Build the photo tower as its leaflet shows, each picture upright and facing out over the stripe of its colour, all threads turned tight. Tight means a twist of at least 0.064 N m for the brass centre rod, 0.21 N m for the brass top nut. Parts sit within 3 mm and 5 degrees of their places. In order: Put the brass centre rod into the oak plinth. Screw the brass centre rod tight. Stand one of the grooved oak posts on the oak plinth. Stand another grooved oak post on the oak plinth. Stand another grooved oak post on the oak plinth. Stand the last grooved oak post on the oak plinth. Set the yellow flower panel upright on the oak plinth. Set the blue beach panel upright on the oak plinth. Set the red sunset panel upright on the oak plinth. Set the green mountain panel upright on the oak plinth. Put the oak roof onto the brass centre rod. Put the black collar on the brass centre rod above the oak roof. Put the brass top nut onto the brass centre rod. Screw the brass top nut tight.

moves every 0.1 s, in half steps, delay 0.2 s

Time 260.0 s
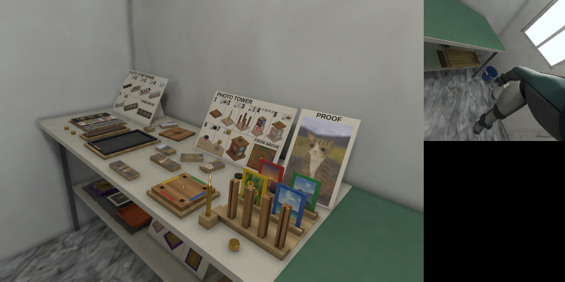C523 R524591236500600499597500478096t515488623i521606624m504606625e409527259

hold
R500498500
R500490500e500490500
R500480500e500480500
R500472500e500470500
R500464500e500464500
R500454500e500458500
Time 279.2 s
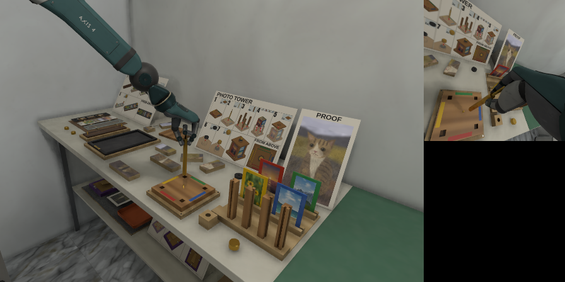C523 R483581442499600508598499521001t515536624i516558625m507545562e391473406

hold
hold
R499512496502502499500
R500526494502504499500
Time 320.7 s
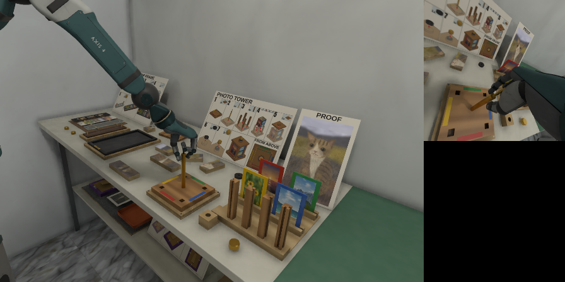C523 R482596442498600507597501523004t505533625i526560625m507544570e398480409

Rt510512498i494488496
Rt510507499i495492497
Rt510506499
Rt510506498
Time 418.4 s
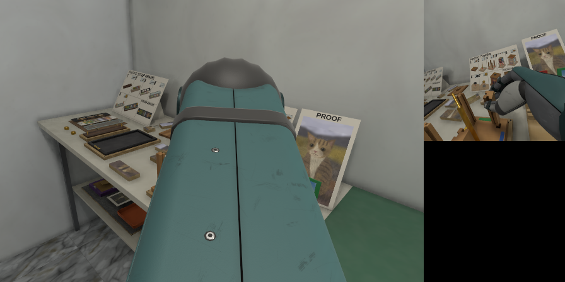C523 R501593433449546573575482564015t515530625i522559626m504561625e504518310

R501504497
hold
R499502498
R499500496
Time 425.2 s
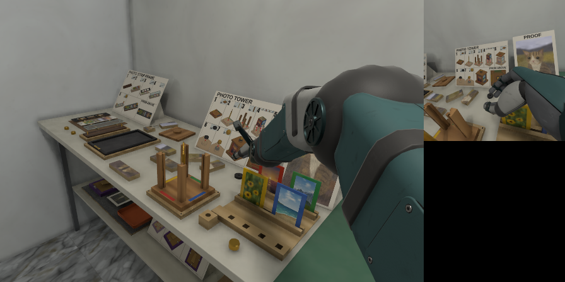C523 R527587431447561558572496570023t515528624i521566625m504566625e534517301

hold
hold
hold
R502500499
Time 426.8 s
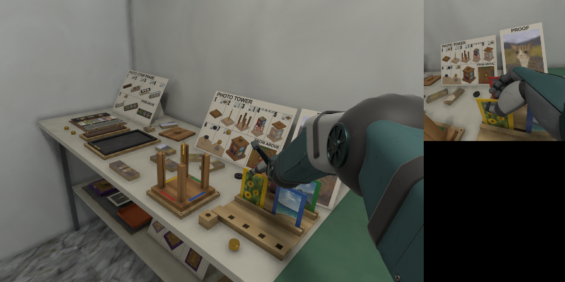C523 R541601428451562561576496565023t515528624i521566625m504566625e540524302

hold
hold
Rt500504500i500495500m500496500
hold
Ri500495500m500496500
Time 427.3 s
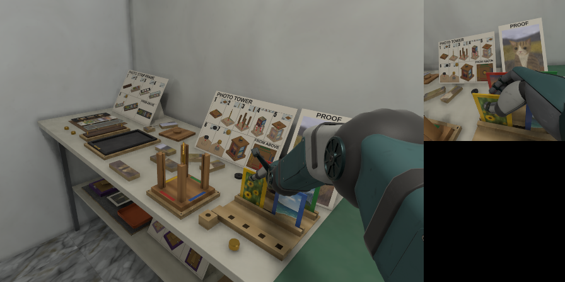C523 R541603428451562561576496565023t515528624i521566625m504566625e540526303

Rt500503500i500494500m500496500
Rt500503500i500495500m500496500
Ri500494500m500496501
Rt500503500i500494499m500496500
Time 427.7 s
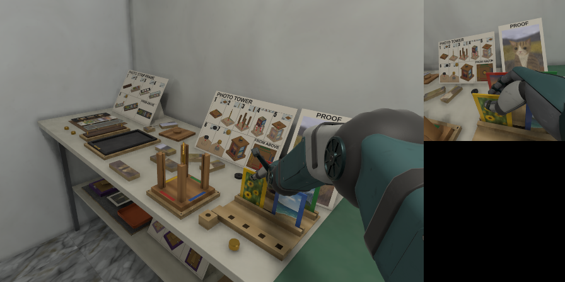C523 R541603428451562561576496565011t516533624i521558626m504560625e540526303

Rt499503501i500494500m500495500
Rt499503501m500494500
Rt500504500m500495500
Rt500504498i499496498m500500499
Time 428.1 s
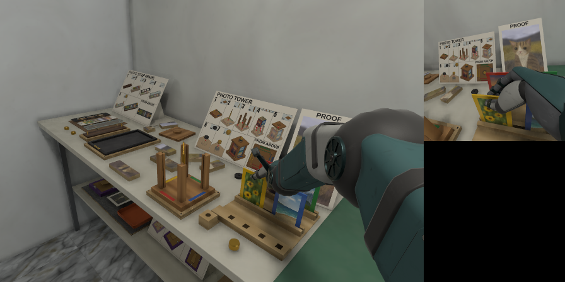C523 R541603428451562561576495565003t515536625i521553626m504554625e540526303

Rt501510496i499492497m500499498
Rt502515494i499489495m500497497
Rt502516494
Ri499489495
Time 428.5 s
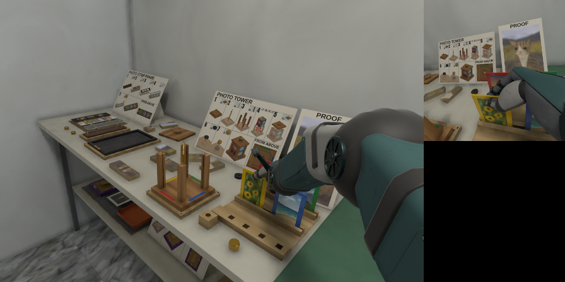C523 R541603428451562561576496565000t515537624i521551626m504553624e540526303

R502498499500500500500
hold
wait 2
R500480500
R500456500
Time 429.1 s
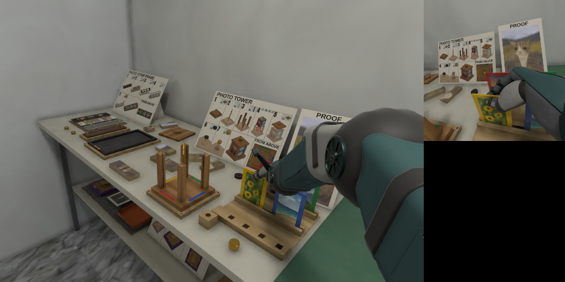C523 R541603428451562561576496565000t515538624i521551625m504553624e540526303

R501432497
R501416497
R503402497
R506394492
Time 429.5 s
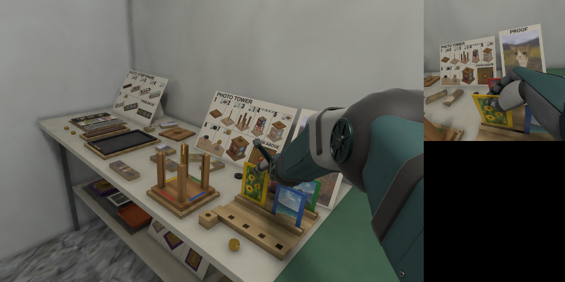C523 R541593428451562561576495565000t515538624i521551625m504553624e540516300

R519396475500502500500
R536406455498506501500
R551426437497508499500
R560442424497508499500
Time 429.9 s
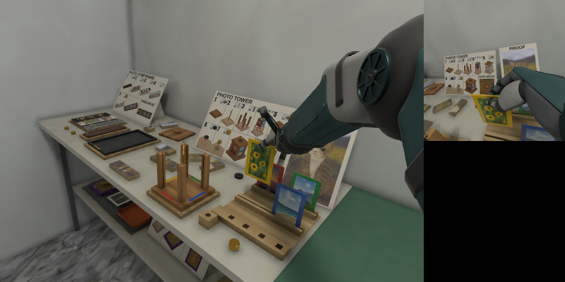C523 R546569423453562562577496563000t515538624i521551625m504553624e542499293

R565454421497510499500
R565456421497510499500
R562460424497510499500
R556466432497510499500
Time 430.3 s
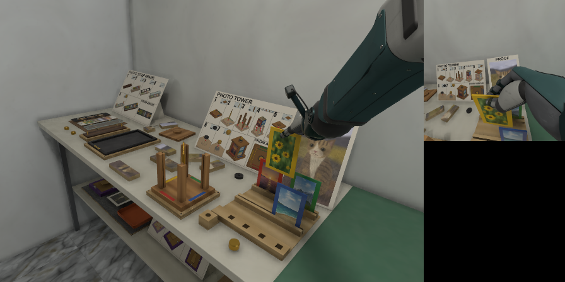C523 R559558407458563565582495557000t515538624i521551625m504553624e545483281

R542474449497508499500
R529484466
R514492483498502501500
hold
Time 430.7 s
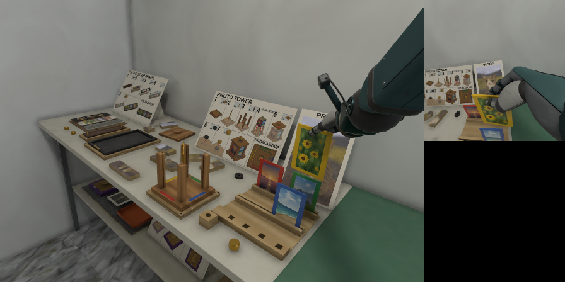C523 R569552396462564567585495553000t515538624i521551625m504553624e547475272

R502500499
R502502499500500500500
hold
hold
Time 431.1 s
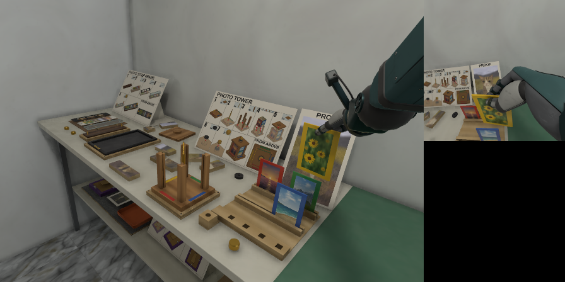C523 R569552395462565567585496552000t515538624i521551625m504553624e547474272

B502500499
B505500497
B509500496
Ri498488495m500497499 B513500496
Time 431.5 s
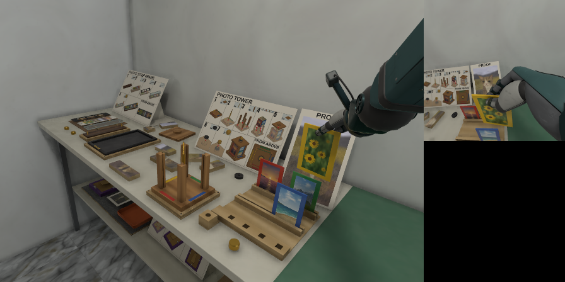C523 R570552395463564567585496552000t515538624i521551625m504553624e547474272

B516500495
B520500494
B524500492
B528500491
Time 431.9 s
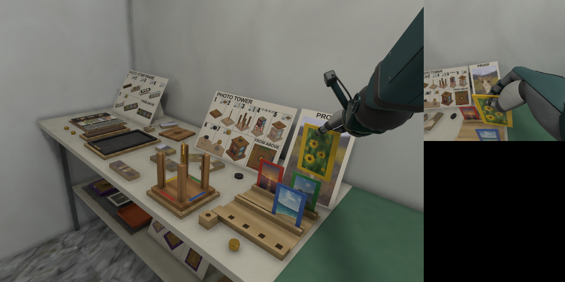C523 R569552396465565568587496549000t515538624i520551625m504553625e542474273

B531500490
B534500488
B537500486
B541500484
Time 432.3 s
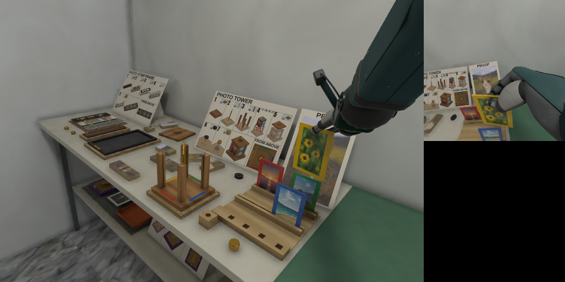C523 R565552397468564569589496545000t514538624i520551625m504553625e532474276

B545500482
B548500479
R500500500 B550500476
B553500474
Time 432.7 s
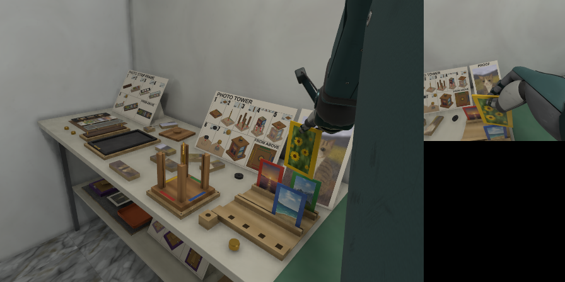C523 R558552399472564571592496540000t514538624i520551625m504553625e518474280

B556500471
B558500469
R500500500 B561499466
B563499465
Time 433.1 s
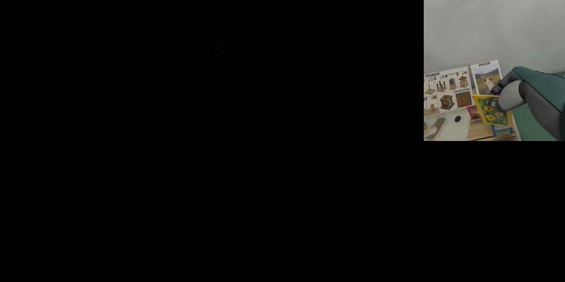C523 R549552403478565573595496532000t514538624i520551625m504553625e500474287

B566499464
B567499464
B570498461
B571498460
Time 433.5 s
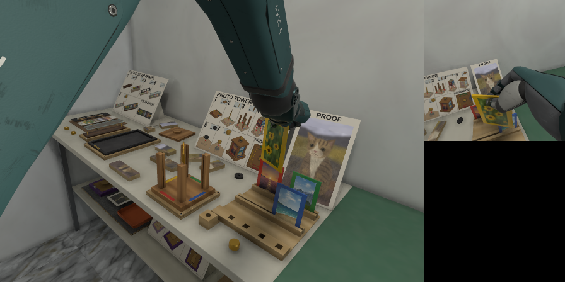C523 R542552407485565575597496523000t514538624i520551625m504553625e481474298

B573498460
B574498460
B575497459
B576497459
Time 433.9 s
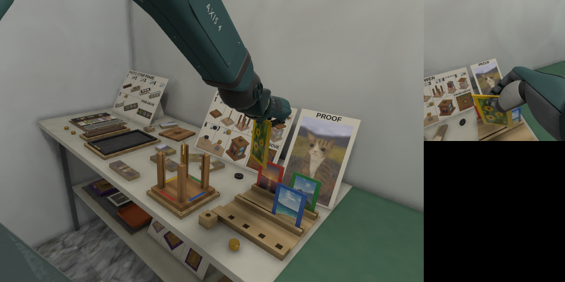C523 R533552414495565576599496511000t514538624i520551625m504553625e460474311

B577497460
B579497460
B579497459
B579497459
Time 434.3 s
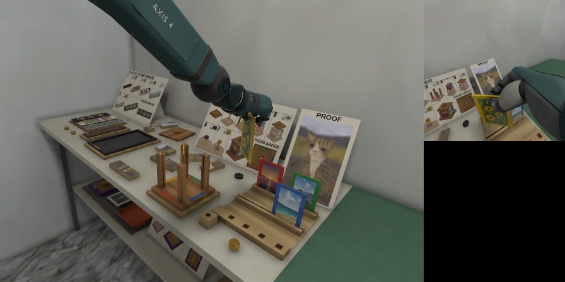C523 R526552421504565576600496498000t514538624i520551625m504553625e441474328

B579497459
B579497459
B578497459
B578497459
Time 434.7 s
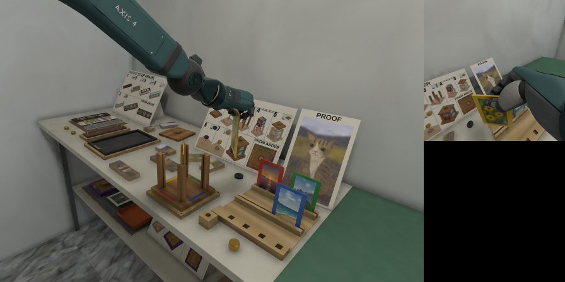C523 R518552429513565575599496486000t514538624i520551625m504553625e423474348

R502500499 B577497459
B577497460
B576497461
B575497461
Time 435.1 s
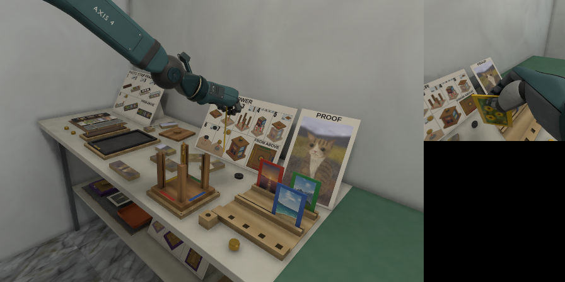C523 R512552439522565573597496474000t514538624i520551625m504553625e407475369

B573497462
B571497463
B570497464
B568497465
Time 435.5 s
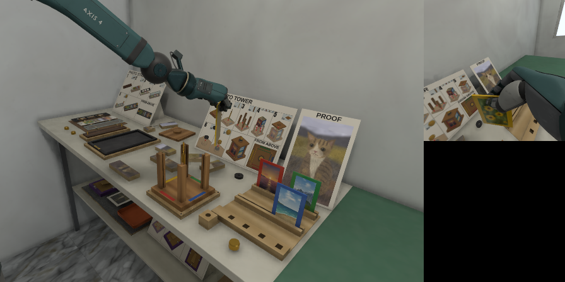C523 R508552447530565570593496465000t514538624i520551625m504553625e395475391

B566497467
B564498468
B562498469
Ri500487495m500498500 B560498469
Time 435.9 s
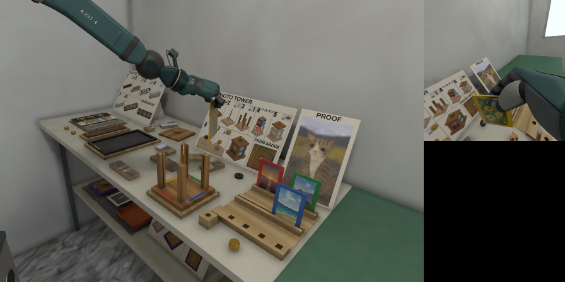C523 R505552455537565567589496455000t514538624i520551625m504553625e387475412

B557498470
B554498473
B551498474
B548498476
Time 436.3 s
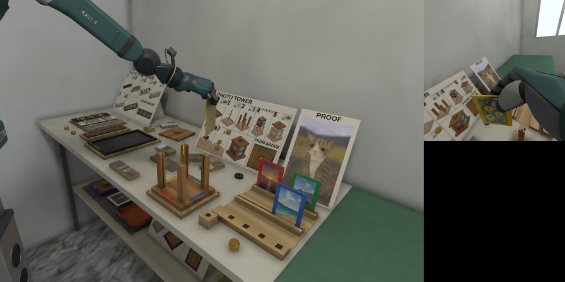C523 R502552464543565563585496447000t514538624i520551626m504554626e381475430

B545498478
R500500500i500488495m501496498 B542499480
B539499482
R499500503 B535499484
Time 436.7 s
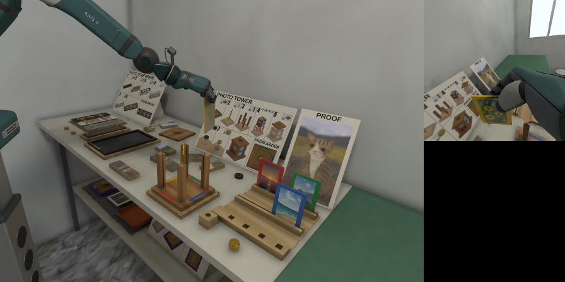C523 R501552471548565559580496440000t514538624i521551626m504554626e378475445

B531499486
B528499488
B525499490
B521500492
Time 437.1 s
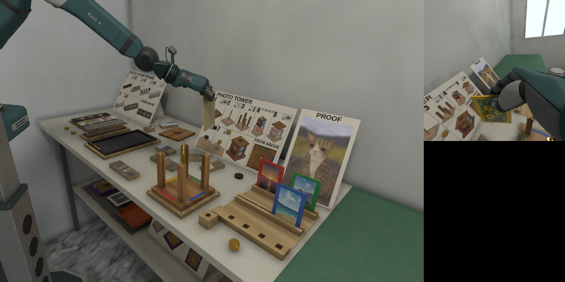C523 R501552476551565557577496436000t515538624i522550626m504554626e376474456

B517500494
B514500494
B510500494
B506500496
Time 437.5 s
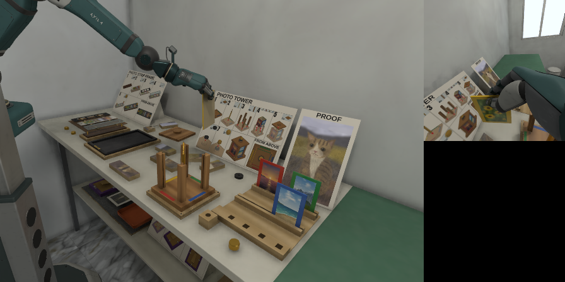C523 R500552479552565556576496435000t515538624i522550626m504554626e376474463

hold
hold
hold
hold
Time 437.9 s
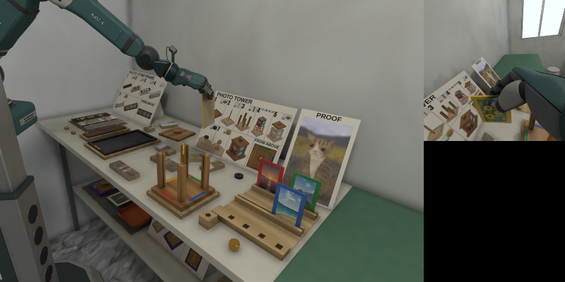C523 R500552480552565556575496434000t515538624i522550626m504554626e375474464

hold
Rt503514495i498489495
hold
hold
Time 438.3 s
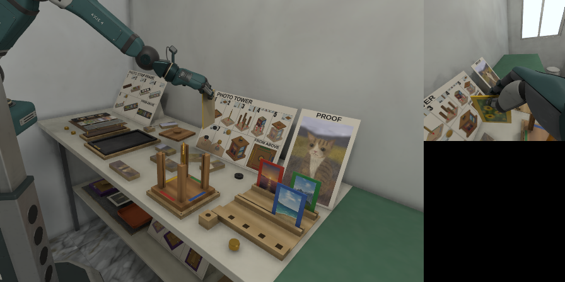C523 R500552480553565555575496434000t515538624i522550625m504554626e375474464

hold
R488502489502502499500
R473506475501504497500
R456510461503508495500
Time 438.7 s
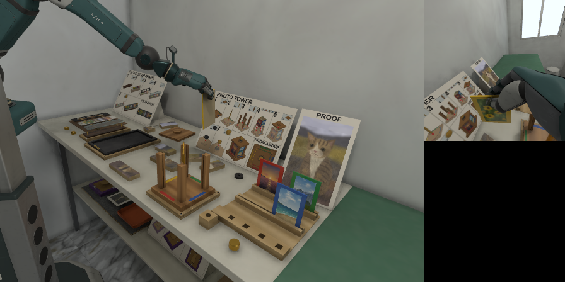C523 R500552479553564555575496434000t515538624i522550625m505554626e375474464

R445512452503510495500
R436516443503512495500
R432518438505514494500t504515495
R429518436505514494500
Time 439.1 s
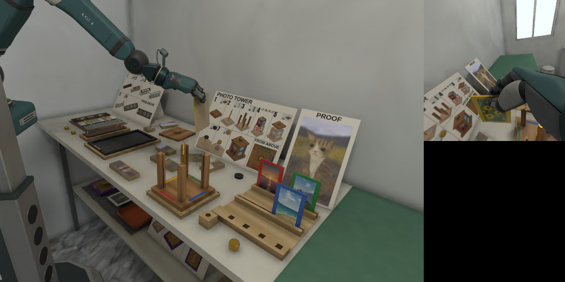C523 R491554470558562553571495429000t515538624i522550625m505554626e369470461

R430518438505514494500
R436518443503514495500
R447516452503512497500
R466518467501508497500
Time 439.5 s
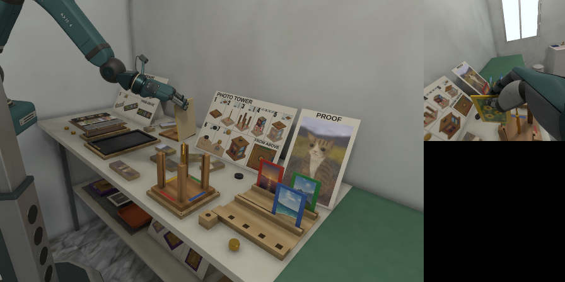C523 R476558457566557549563494422000t515537624i522550625m505554625e363466457

R481518481
R491514492500502500500
hold
R499500498
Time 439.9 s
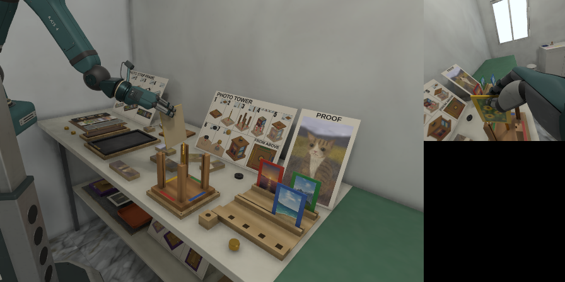C523 R470562451569556546559494419000t515537624i522550625m505554625e363466456

hold
hold
hold
R502502499503500503500
R503504497505502509500
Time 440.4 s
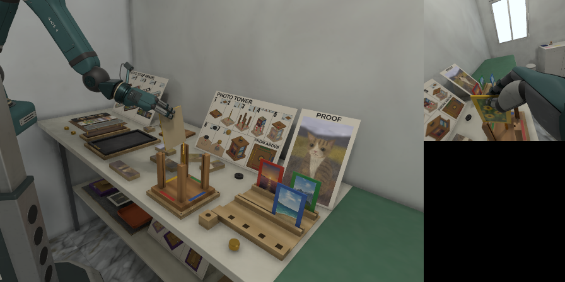C523 R470562451569556546558494419000t515537624i522550625m505554625e363466456

R503508495506504513500
R502508493506504513500
R501506496505502509500t504515495m500495497
R499504496
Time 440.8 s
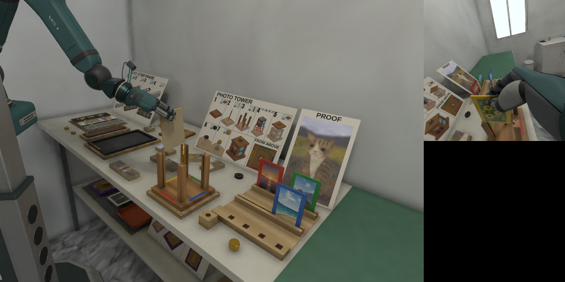C523 R470563450566559547557502418000t515537624i522550625m505554625e363466455

R496502495501502502500
R493500492
R498498492500502500500
R502500493
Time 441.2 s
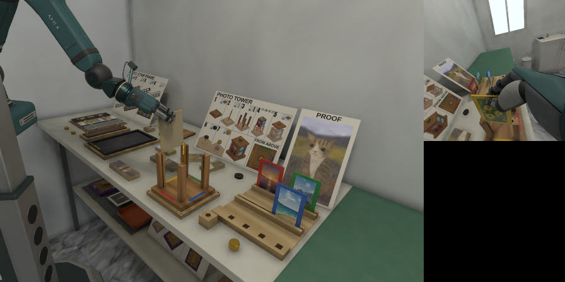C523 R470564449565560547556504417000t516537624i522550625m504553625e363466455

R506500494
R504500492
R499500492500502500500
R493500492
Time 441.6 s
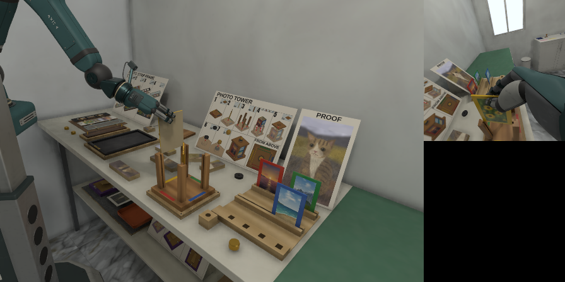C523 R470564447566560546555504417000t516537624i522550625m504553625e363466455

R493500492500502500500
R501500496499500504500
R508500499499498509500m500497499
R513500500497498511500
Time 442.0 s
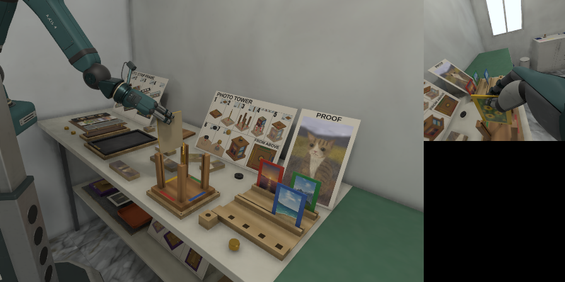C523 R470564446565560546554504416000t516537624i522550625m504553625e363466454

R513500500497498511500
R511500501499498511500
R509500503500498506500
R506502505499498503500
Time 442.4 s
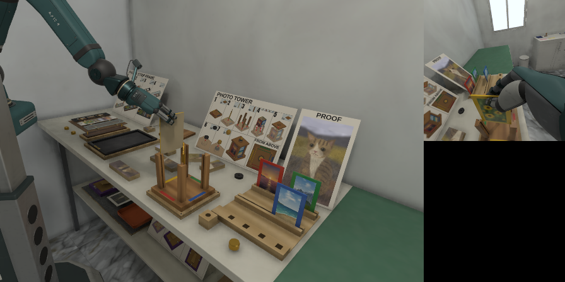C523 R472564446560566546556508417000t516537624i523550625m504554625e363466454

R506502505
R506500506
R504500507500498500500
R498500507
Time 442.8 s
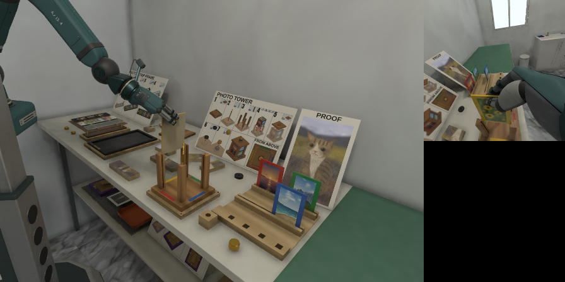C523 R473565447558567546556508418000t516537624i523550625m504554625e364467455

R494500506
R495500504
R499504503
R504506499
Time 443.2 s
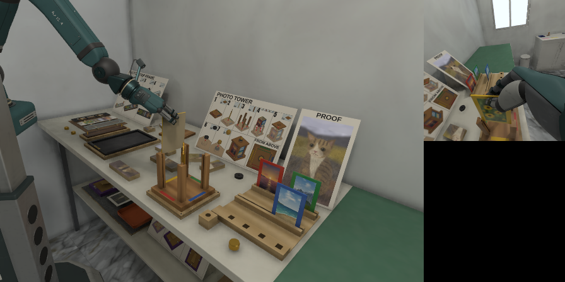C523 R473565448558567547557508418000t516537624i523550625m504554625e364466455

R504506499
hold
hold
hold
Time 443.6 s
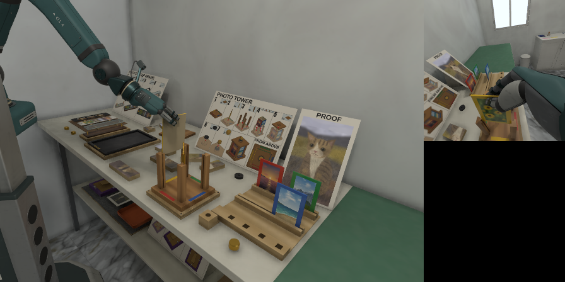C523 R473566448558567547557508418000t516537624i523550625m504554625e365467455

R500486500
R498474501
R491478505499500492500
R482490510501500483500
R482498510500500481500
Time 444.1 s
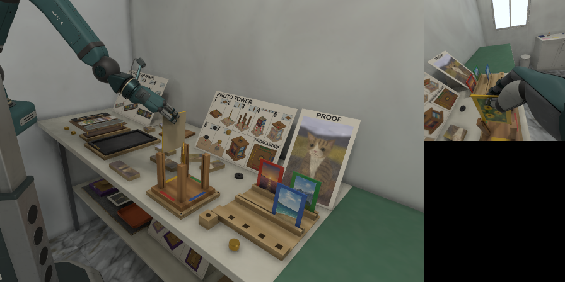C523 R473563448558566547557507418000t516537624i523550625m504554625e362466455

R488500508501500485500
R493502504501500491500
hold
hold
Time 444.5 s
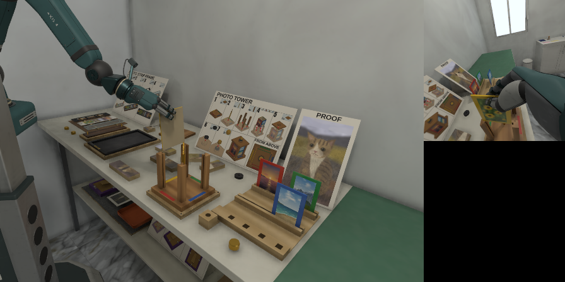C523 R470562450566559547557501418000t516537624i523550625m504554625e362465456

hold
hold
hold
R500502500
